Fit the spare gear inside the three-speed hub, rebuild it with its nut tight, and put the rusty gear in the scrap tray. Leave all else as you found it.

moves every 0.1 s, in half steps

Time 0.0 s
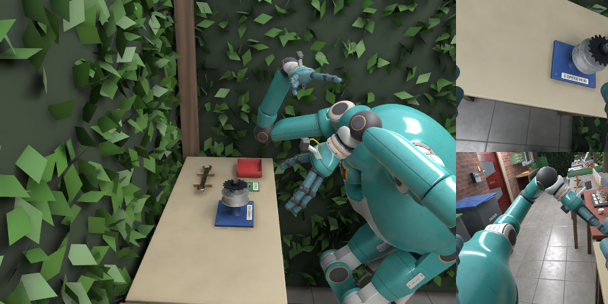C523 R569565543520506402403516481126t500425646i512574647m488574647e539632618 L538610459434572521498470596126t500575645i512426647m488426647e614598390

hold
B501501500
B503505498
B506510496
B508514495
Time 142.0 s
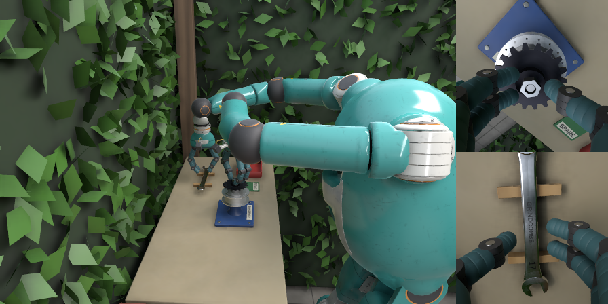C523 R476650569500600500400500508028t500477645i512522647m488522647e547582591 L504630510501600500436501577023t500520645i512480646m488480647e511573435

L501500498500386500500
L501500498500384500500
L499500497499384502500
L501500498501386503500
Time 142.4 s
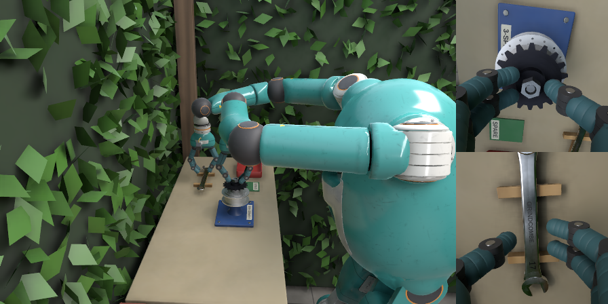C523 R476650569500600500400500508028t500477645i512522647m488522647e547582591 L504630509501600501400501491023t500520645i512480646m488480647e511573435

L501500498502386501500
L500500500500386500500e501512498
L500500500500412500500
L502502501500458500500
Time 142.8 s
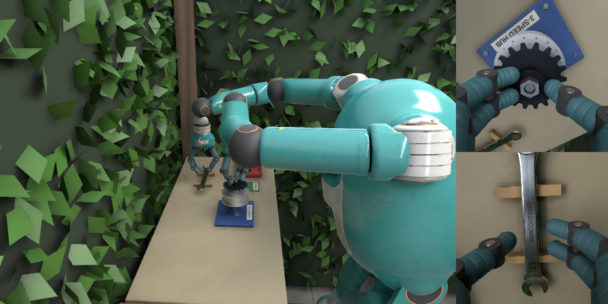C523 R476650569500600500400500508028t500477645i512522647m488522647e547582591 L504630509500600501437501423023t500520645i512480646m488480647e511575434

L500500500
hold
hold
L500500500500500500500t500495500i500505500m500505500
hold
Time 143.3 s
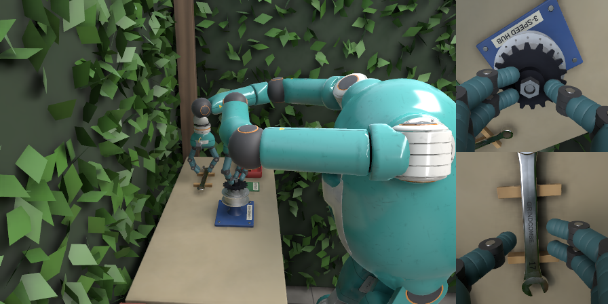C523 R476650569500600500400500508028t500477645i512522647m488522647e547582591 L505630509500600501440501420023t500520645i512480646m488480647e511575434

Lt500495500m500505500
Lt500495500i500505500m500505500
Lt500495500i500505500m500501500
Lt500497500i500501500
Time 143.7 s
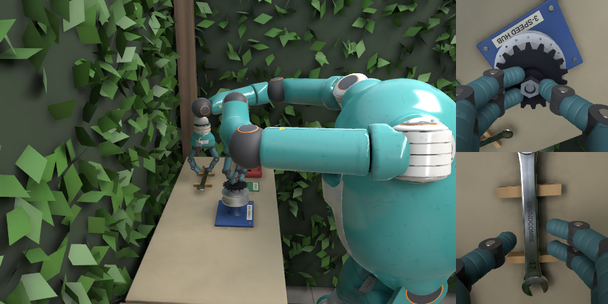C523 R476650569500600500400500508028t500477645i512522647m488522647e547582591 L505630509500600501440501420012t500514646i512485647m488484647e511575434

Lt500496498i500504498m500505498
Lt500491496i500507497m500509497
Lt500487494i500511496m500512496
hold
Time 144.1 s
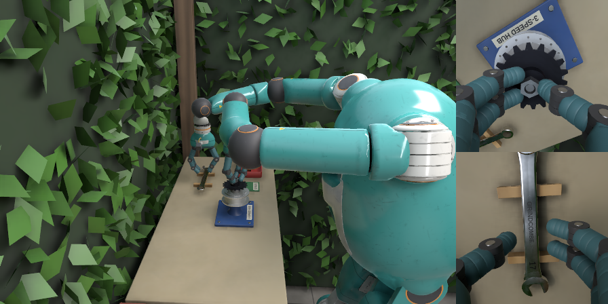C523 R476650569500600500400500508028t500477645i512522647m488522647e547582591 L505630509500600501440501420011t500513645i512485647m488485647e511575434

L500500500500526500500i500511496
L500500500500572500500
L500502500498604499500
L499502502498616499500
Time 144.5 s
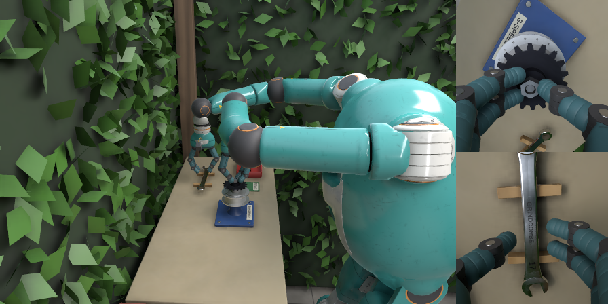C523 R476650569500600500400500508028t500477645i512522647m488522647e547582591 L504630509501600501406501465011t500513645i512486647m488485647e511574434

L499500502498618499500
L499500502500618500500
L501502503500618500500
L501500503500616500500
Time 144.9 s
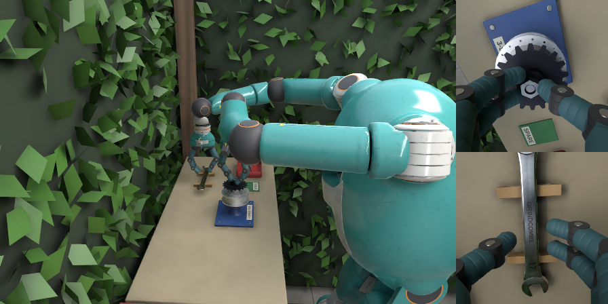C523 R476650569500600500400500508028t500477645i512522647m488522647e547582591 L504630510501600500414501550011t500513645i512486647m488485647e511573435

L502500501498616499500
L502502501498618499500
L502502501500618500500
L503502499501616498500
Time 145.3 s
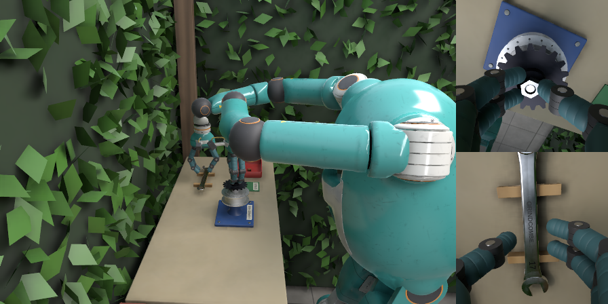C523 R476650569500600500400500508028t500477645i512522647m488522647e547582591 L504630510501600499473501596011t500513645i512486647m488485647e511571436

L503500499501616498500
L504502498498616499500
L504502498498618499500
L504502498498618499500
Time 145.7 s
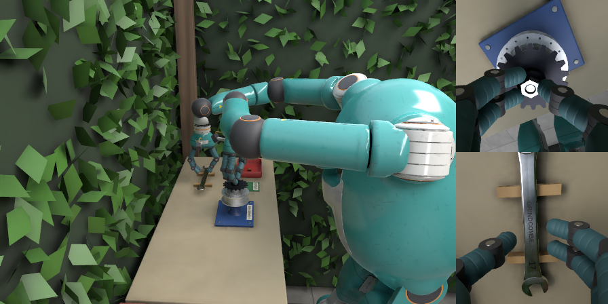C523 R476650569500600500400500508028t500477645i512522647m488522647e547582591 L505630510500600499566501575011t500513645i512486647m488485647e512570437

L502502497501616498500
L503502495499616497500
L503502495498616499500
L500502496498618499500
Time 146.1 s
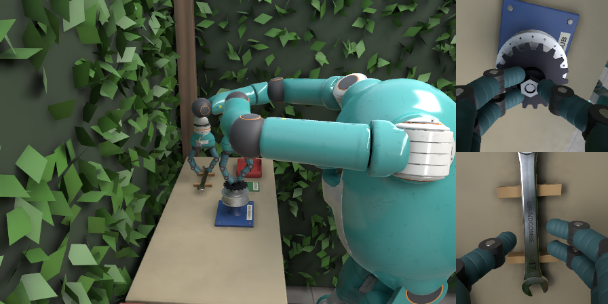C523 R476650569500600500400500508028t500477645i512522647m488522647e547582591 L505630510498600499600502497011t500513645i512486647m488485647e511570436

L500502496499618497500
L500502496499618497500
L500502496499616497500
L498502496499616497500
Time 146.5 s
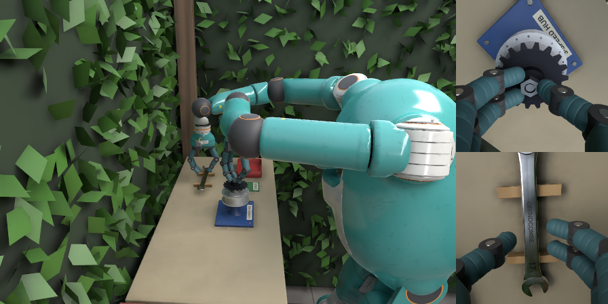C523 R476650569500600500400500508028t500477645i512522647m488522647e547582591 L505630510499600501561501421011t500513645i512485647m488485647e511569435

L499502497498588499500t500489495i500509496m500510496
L499502497498540499500t500496498i500504498m500504498
L499502497498504499500t500505500i500498499m500498499
L500500500500486500500t500508501i500496500m500496500
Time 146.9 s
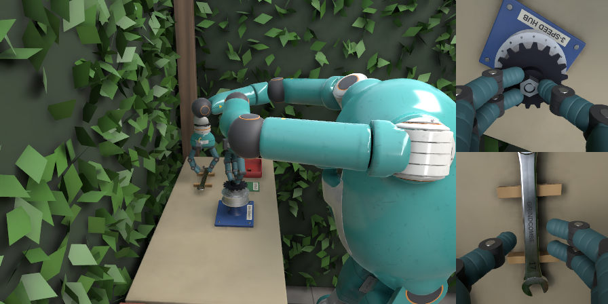C523 R476650569500600500400500508028t500477645i512522647m488522647e547582591 L505630509499600501539501408013t500515645i512484646m488484647e511569434

L500500500500460500500t500508501i500495500m500495500e502508501
L500500500500422500500m500496500
L501500503502394501500t500502500i500498500m500498500
L501500503501388503500
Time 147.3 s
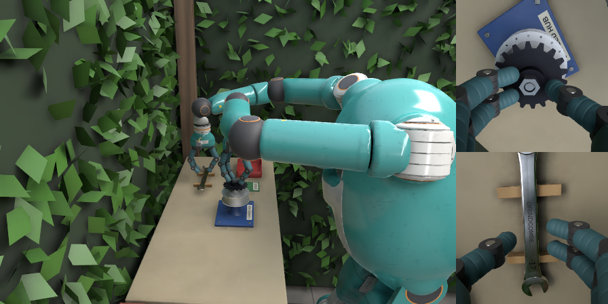C523 R476650569500600500400500508028t500477645i512522647m488522647e547582591 L505630509499600500585501448024t500521646i512480647m488480647e511570435

L501500503500388500500
L499500502502386501500
L499500502501386503500
L499500502499384502500
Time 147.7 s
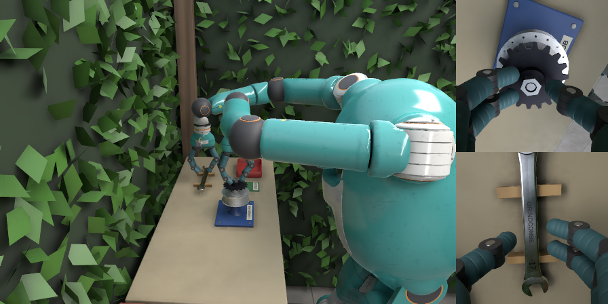C523 R476650569500600500400500508028t500477645i512522647m488522647e547582591 L505630510499600499598501520024t500521646i512480647m488480647e511570436

L499500502500386500500
L499500502502388501500
L498500499502386501500
L498500499501386503500e500510500
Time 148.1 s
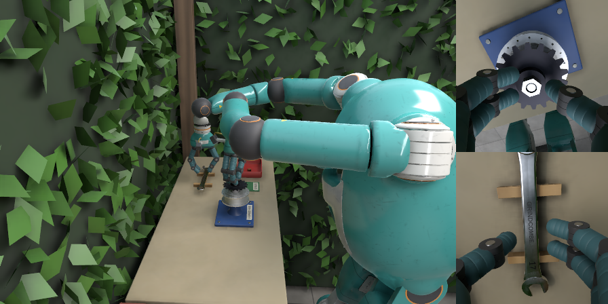C523 R476650569500600500400500508028t500477645i512522647m488522647e547582591 L505630510500600499538501592024t500521646i512480647m488480647e511571436

L498500499499386502500
L499500502500386500500
L497500501502386501500
L498500499502386501500
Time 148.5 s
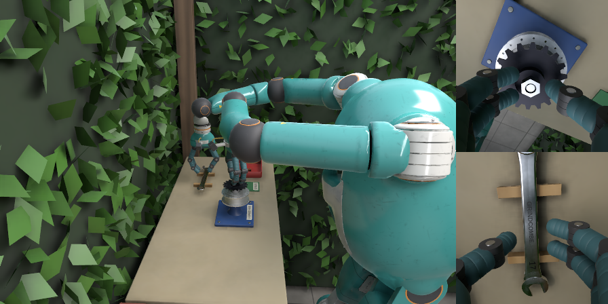C523 R476650569500600500400500508028t500477645i512522647m488522647e547582591 L504630510501600500454501589024t500521646i512480647m488480647e512572436

L499500497500384500500
L501500498500386500500
L501500498499386502500
L501500498499386502500
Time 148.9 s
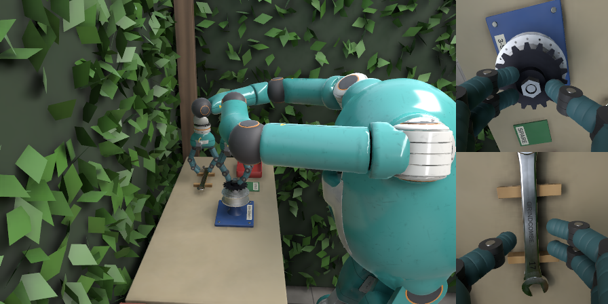C523 R476650569500600500400500508028t500477645i512522647m488522647e547582591 L504630509501600500403501523024t500521646i512480647m488480647e511573435

L501500498502386501500
L500500500502386501500
L500500500500386500500
L501500498500384500500e500512500
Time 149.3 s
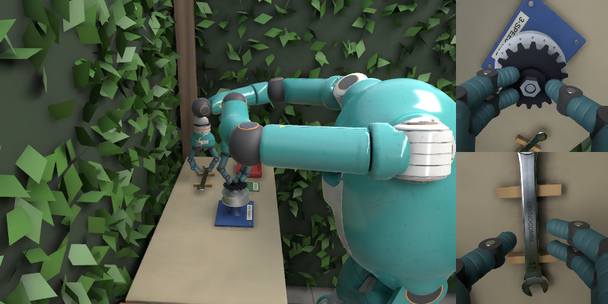C523 R476650569500600500400500508028t500477645i512522647m488522647e547582591 L504630509501600501413501450024t500521646i512480647m488480647e511573434

L501500498499412502500
L501502498500458500500
hold
L500500500500498500500
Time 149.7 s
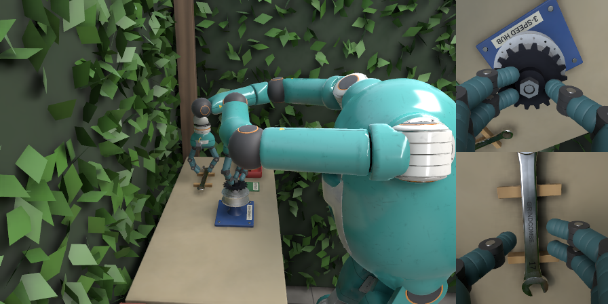C523 R476650569500600500400500508028t500477645i512522647m488522647e547582591 L505630509500600501440501420024t500521646i512480647m488480647e511575434

hold
hold
Lt500494500i500505500m500505500
hold
Li500505500m500505500
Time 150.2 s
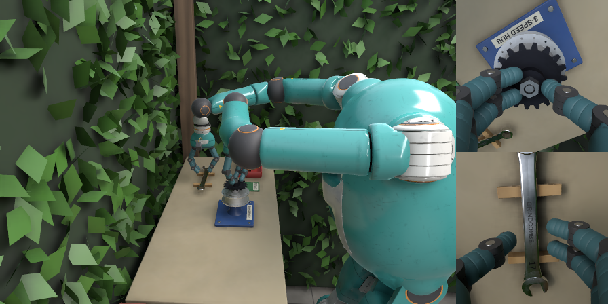C523 R476650569500600500400500508028t500477645i512522647m488522647e547582591 L505630509500600501440501420016t500517646i512484647m488483647e511575434

Lt500494500i500505500m500506500
Lt500494500i500505500m500506500
Lt500494500i500501500m500503500
L500502500t500495498i500504498m500505498
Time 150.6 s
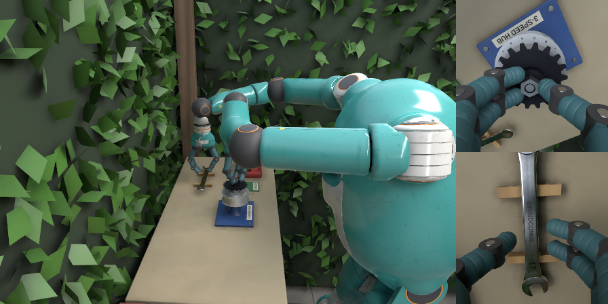C523 R476650569500600500400500508028t500477645i512522647m488522647e547582591 L505630509500600501440501420012t500514647i512485648m488485648e511575434

Lt500491495i500508496m500509496
Lt500487493i500512495m500513494
Lm500512495
L500502500500526500500m500513495
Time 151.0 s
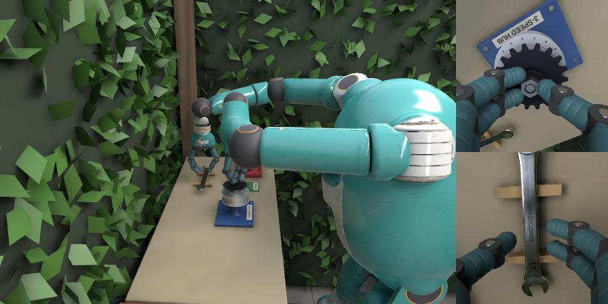C523 R476650569500600500400500508028t500477645i512522647m488522647e547582591 L505630509500600501438501421011t500513645i512486647m488485647e511575434

L497500501500570500500t500489496i500510497m500511496
L497500501498602499500t500490496i500509497m500510496
L497502501498610499500t500491496i500508497
L499502502500612500500
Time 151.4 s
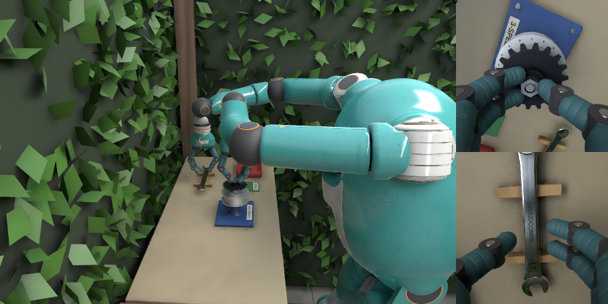C523 R476650569500600500400500508028t500477645i512522647m488522647e547582591 L504630509501600501404501473011t500513645i512486647m488485647e511574435

L499502502500614500500t500490496i500509497
L499502502500614500500t500488495
L499502502498614499500t500490496
L501500503498612499500t500488495m500511496
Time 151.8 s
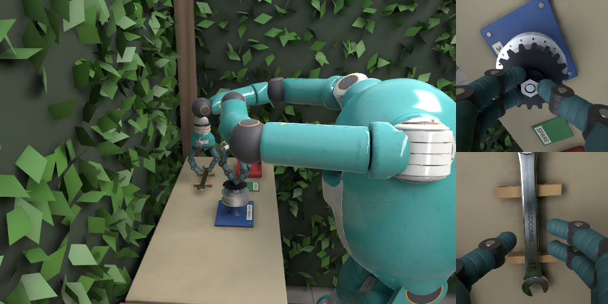C523 R476650569500600500400500508028t500477645i512522647m488522647e547582591 L504630510502600500423502564011t500513645i512486647m488485647e511572435

L501500503500612500500t500487495i500511496m500512496
L502500501500614500500
L502502501500612500500m500512495
L502502501500612500500t500490496i500508497m500509497
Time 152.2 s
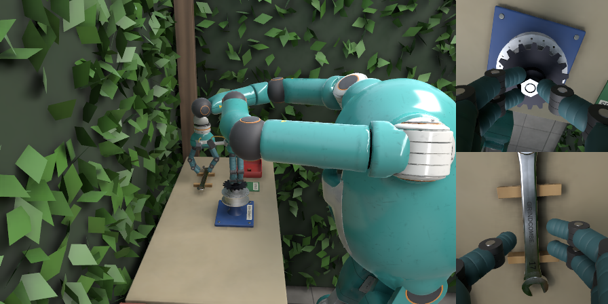C523 R476650569500600500400500508028t500477645i512522647m488522647e547582591 L504630510501600499487501599010t500513645i512486647m488485647e512571436

L502502501501612498500t500489495i500509496m500510496
L503502499499612497500t500488495i500510496m500511496
L503502499498612499500t500487494i500511495m500512495
L503502499500614500500
